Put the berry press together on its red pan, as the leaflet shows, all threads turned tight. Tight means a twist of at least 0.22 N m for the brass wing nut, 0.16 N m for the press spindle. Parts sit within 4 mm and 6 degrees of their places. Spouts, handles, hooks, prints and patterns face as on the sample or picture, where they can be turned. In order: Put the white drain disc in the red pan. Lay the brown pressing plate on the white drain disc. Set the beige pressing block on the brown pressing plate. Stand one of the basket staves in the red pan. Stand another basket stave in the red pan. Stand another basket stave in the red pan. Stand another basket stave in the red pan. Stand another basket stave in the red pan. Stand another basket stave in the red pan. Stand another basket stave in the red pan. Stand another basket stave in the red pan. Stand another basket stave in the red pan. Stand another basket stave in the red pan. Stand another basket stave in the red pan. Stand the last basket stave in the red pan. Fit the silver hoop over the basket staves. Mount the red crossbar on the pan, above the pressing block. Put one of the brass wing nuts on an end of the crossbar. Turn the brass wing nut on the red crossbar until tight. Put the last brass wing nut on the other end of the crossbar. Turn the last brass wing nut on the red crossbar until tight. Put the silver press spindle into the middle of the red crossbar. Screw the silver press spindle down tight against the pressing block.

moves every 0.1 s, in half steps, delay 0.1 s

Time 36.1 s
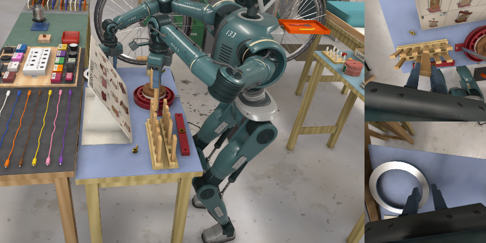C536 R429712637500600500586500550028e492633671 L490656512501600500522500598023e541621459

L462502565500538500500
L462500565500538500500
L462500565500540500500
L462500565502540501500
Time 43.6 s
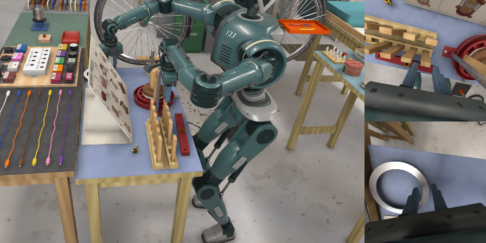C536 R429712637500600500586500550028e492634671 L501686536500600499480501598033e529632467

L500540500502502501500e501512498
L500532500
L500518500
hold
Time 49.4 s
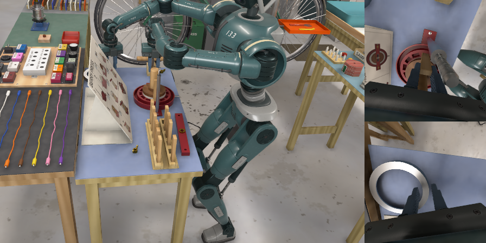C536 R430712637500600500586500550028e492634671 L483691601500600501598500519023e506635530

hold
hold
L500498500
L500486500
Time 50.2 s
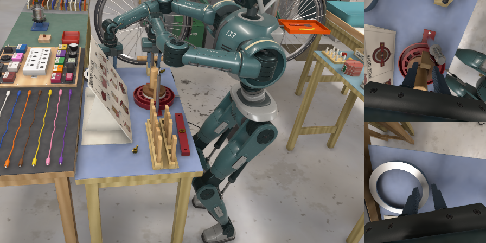C536 R429712637500600500586500550028e492634671 L483683601500600501598500519033e506632529

L482458433
L471490406e501490418
L469506396498500499500
L473512395
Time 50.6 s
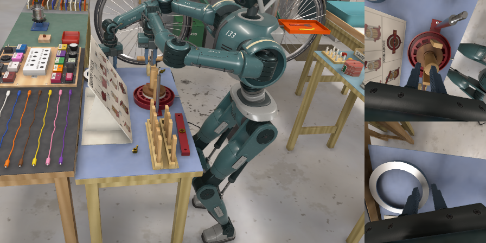C536 R429712637500600500586500550028e492633671 L479675586500600501598500519022e506628519

L477516396
L489516395
L507516397
L524516398
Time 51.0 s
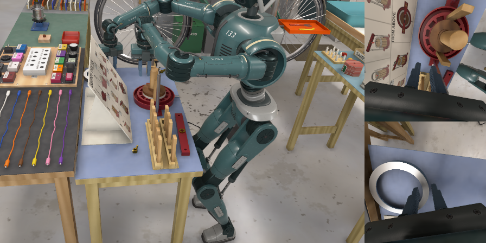C536 R429712637500600500586500550028e492633671 L476679564501600501598499519022e509630500

L534516399e545508405
L538514401e550502411
L534512409
L528516425
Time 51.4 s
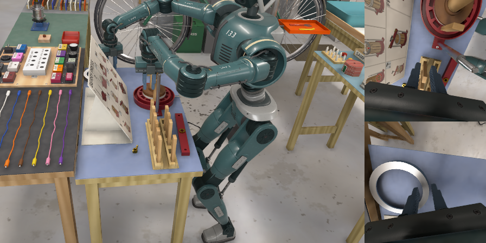C536 R429712637500600500586500550028e492633671 L483682543500600501598500519022e518632480

L519520448
L511518471
hold
L500502497
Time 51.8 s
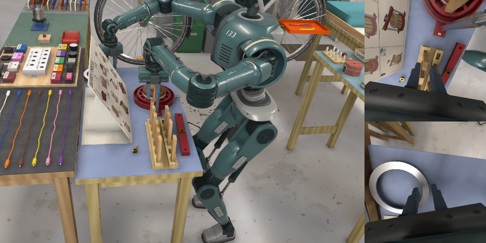C536 R429712637500600500586500550028e492633671 L487685534501600501598499519022e526634470

hold
hold
L500518500
L500536500
L500542500
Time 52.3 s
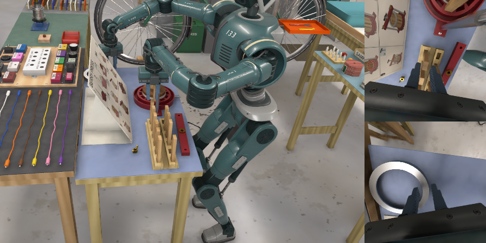C536 R429712637500600500586500550028e492633671 L487686533501600500598499519022e526635470

L500534500499500502500
L500518500
L502506501
hold
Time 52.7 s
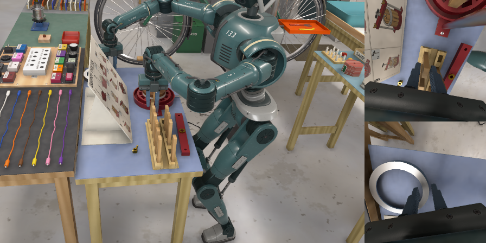C536 R429712637500600500586500550028e492633671 L487693533500600499598500519022e526638470

L500500500500500500478
hold
hold
hold
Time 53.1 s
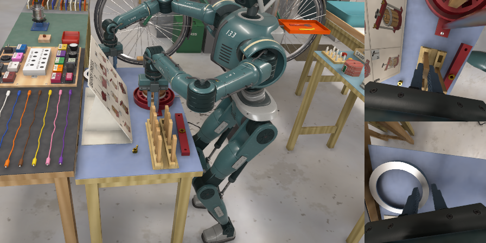C536 R429712637500600500586500550028e492633671 L487693533500600499598500519011e526638470

hold
hold
L500476500
L500450500
Re498500499 L495422503500496500500e496458505
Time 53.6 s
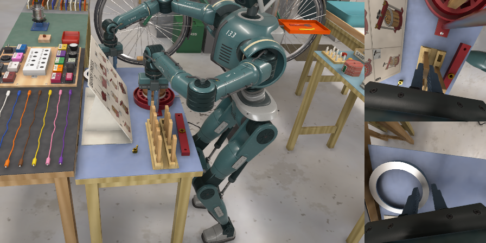C536 R429712637500600500586500550028e492633671 L487692533500600500598500519011e526638470

L490410510500492500500e491450511
L475412521500482500500
L463432532500472500500
L460464539500466500500
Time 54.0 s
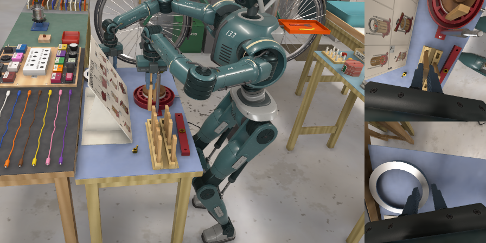C536 R430712637500600500586500550028e492633671 L483673536500600500596500528011e524629473

L463492545500462500500
L475510546500462500500
L486512548500460500500
L496512551500460500500
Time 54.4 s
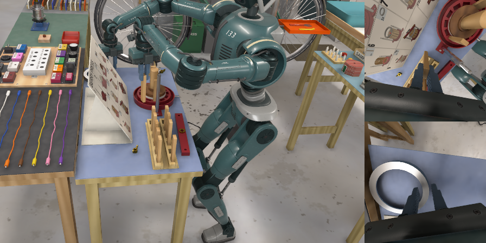C536 R429712637500600500586500550028e492633671 L477671546501600500585500553011e517626483

L504510552500462500500
L508512553500462500500
L512510551502460501500e486494533
L514510553502460501500
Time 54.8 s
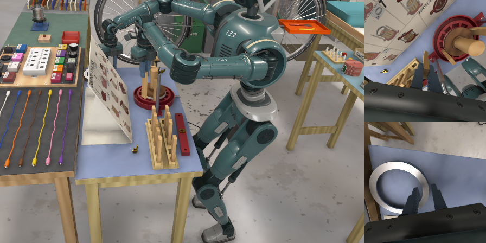C536 R429712637500600500586500550028e492633671 L477673557501600499566500575011e513627491

L514510553500462500500
L512512551500464500500
L511512546500466500500
L509510533501474498500
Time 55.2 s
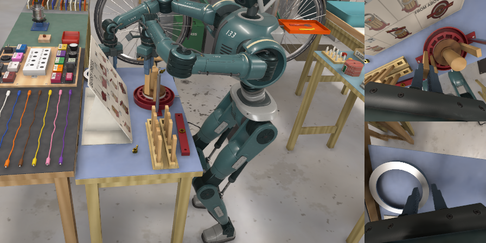C536 R429712637500600500586500550028e492633671 L480676568500600499544500590011e510626499

L506508524501484498500
L503506513502490501500
L502502507
L502500501500498500500
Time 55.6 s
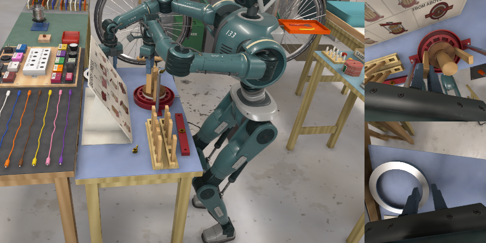C536 R429712637500600500586500550028e492633671 L481677572500600500533500594011e509627503

hold
L500500500
hold
L500502500
L500512500
L499524502
